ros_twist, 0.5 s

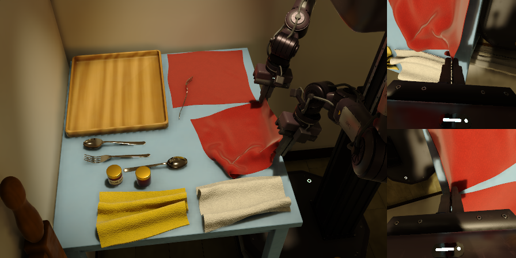R 201 -154 44, 19 4 -98, 97 -14 19, 2. L 208 83 74, 37 9 -93, -93 4 -37, 2. Base. Camera 548 810 1039, -8 -65 -75, -99 12 0

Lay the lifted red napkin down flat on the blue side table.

right_twist: {linear: {x: -0.052, y: 0.000, z: -0.036}, angular: {x: -0.06, y: -0.45, z: -0.03}}
right_gripper: {position: 0.003}
left_twist: {linear: {x: -0.062, y: 0.005, z: -0.081}, angular: {x: -0.05, y: -0.28, z: -0.02}}
left_gripper: {position: 0.003}
cmd_vel: {linear: {x: 0.000, y: 0.000}, angular: {z: 0.000}}
